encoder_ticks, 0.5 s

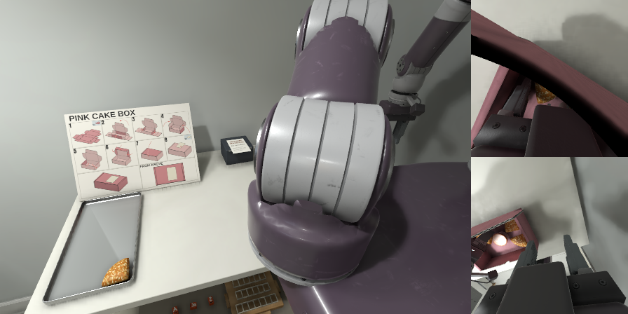R joints 21 19 39 90 0 32 -10, 414 -324 1067, 0 1 -100, -19 -98 0, 50. L joints -37 58 34 67 -21 18 76, 431 -57 884, 13 5 -99, 33 -94 0, 64. Torso joints 876. Base. Camera -102 312 1418, 82 -22 -53, -26 -97 -1
2285,2266,2494,3070,2052,2411,1933,50,1630,2709,2430,2805,1806,2258,2916,64,876,0,0,2048

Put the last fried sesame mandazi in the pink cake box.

2285,2260,2524,3047,2052,2410,1933,50,1631,2572,2398,2940,1834,2294,2878,64,882,0,0,2048
